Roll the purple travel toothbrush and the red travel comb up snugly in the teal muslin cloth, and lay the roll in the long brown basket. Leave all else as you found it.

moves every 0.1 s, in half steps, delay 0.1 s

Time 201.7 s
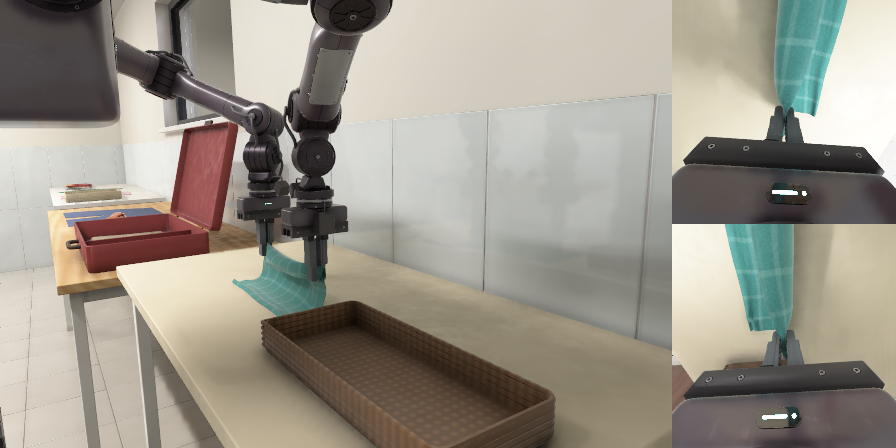C509 R492561462500600499586501550007e502453400 L462562516499600499414499450004e401457540

R546556525 L546554525
R535544519 L536542518e543520476
R525532513503500499538 L525530513501500498540e535512481
R513514506 L513514506501500498540e518508488
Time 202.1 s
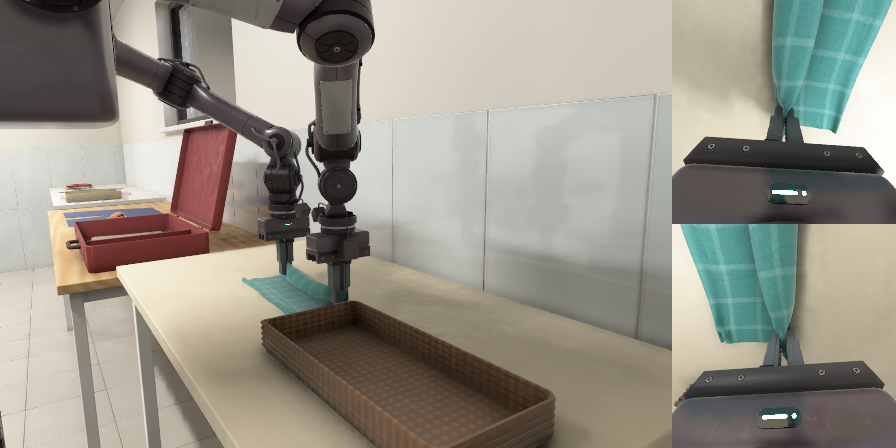C509 R501572467500600500586500551007e498460405 L470572521500600499413499450004e410461535

R501502498 L501504498501500498540
L497500498501500498540
L498498499500500500540
L500498500500500500527
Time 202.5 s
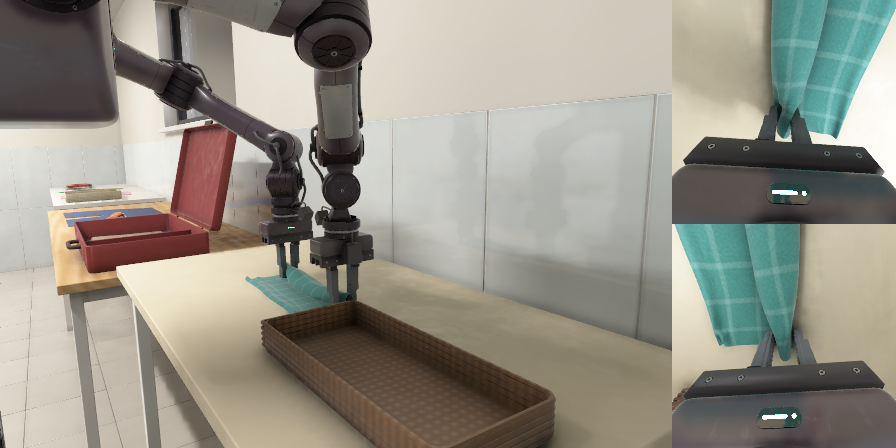C509 R501572467500600501586500551043e498460405 L471572521500600500413500450033e410462535

L501498498
hold
R497494498 L498492496
R498466496 L493466495
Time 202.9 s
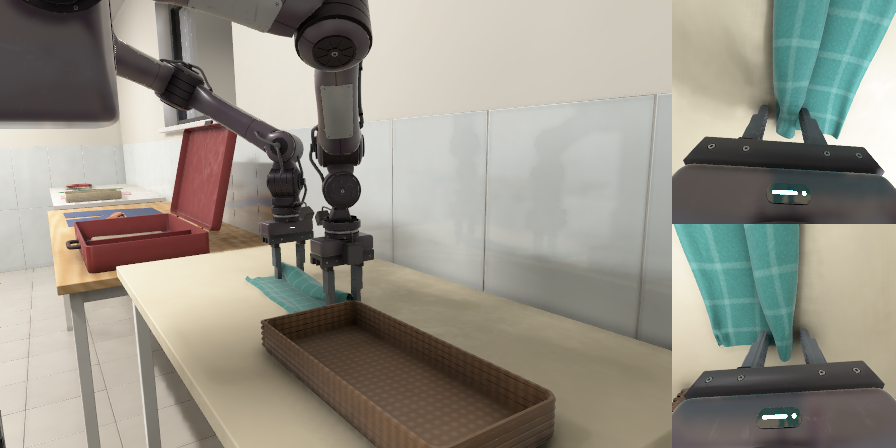C509 R501572467500600501586500551045e498460405 L471572521500600500413500450045e410461535

R491440492 L487440491
R459448474 L456446472
R426470456500500500489 L424470455502500501489
R419488452 L416490452
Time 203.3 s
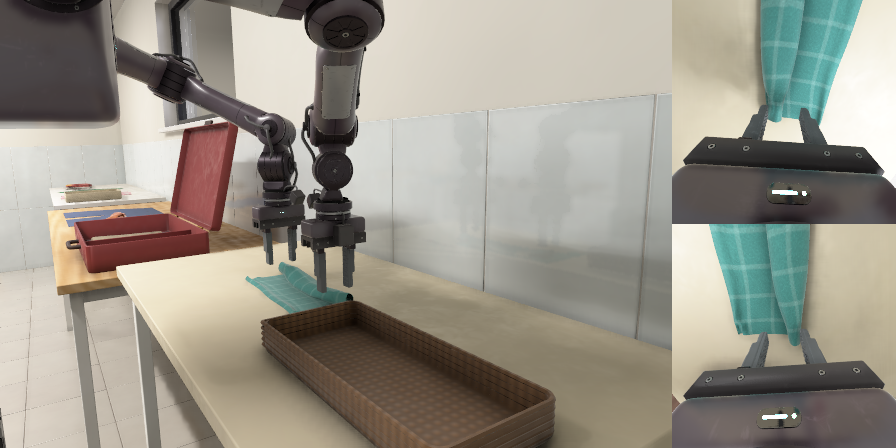C509 R495563464500600501586500551045e501455401 L464563518500600500413500450045e404457539

R427502454e506502485 L426500456e465498512
R442508465 L442506465
R459504474 L459506474
R479502485 L476504486
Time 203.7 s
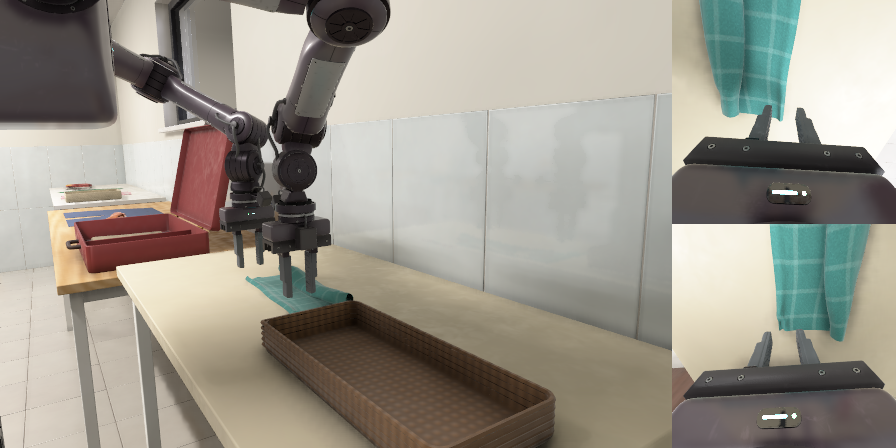C509 R480563455500600501586499551034e503455395 L449563509500600500413500450034e394457542

hold
L499498497
hold
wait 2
R504522512498500499500 L506512512
